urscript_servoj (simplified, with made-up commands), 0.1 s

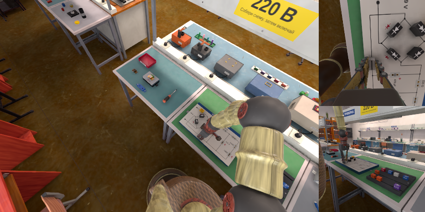R joints -36 32 42 93 1 13 -64, 418 279 53, -1 0 -100, 99 16 -1, 19. Torso joints 383. Base. Camera 12 248 1054, 26 37 -89, 82 -57 0
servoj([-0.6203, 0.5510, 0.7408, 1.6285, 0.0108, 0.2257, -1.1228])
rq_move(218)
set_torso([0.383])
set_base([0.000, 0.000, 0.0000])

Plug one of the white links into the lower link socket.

servoj([-0.6192, 0.5743, 0.7476, 1.6137, 0.0089, 0.2110, -1.1221])
rq_move(254)
